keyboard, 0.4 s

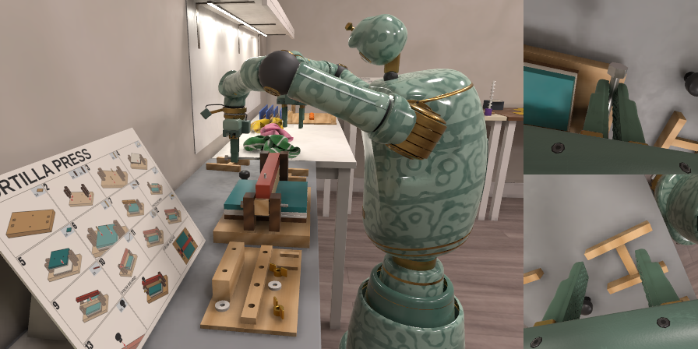R 112 215 1348, -1 100 1, 91 1 -42, 50. L -82 273 1088, -2 100 0, 13 0 99, 6. Base. Camera 397, 0 29 96, 100 1 0

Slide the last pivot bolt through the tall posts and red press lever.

L> d9 f1 s1 x6
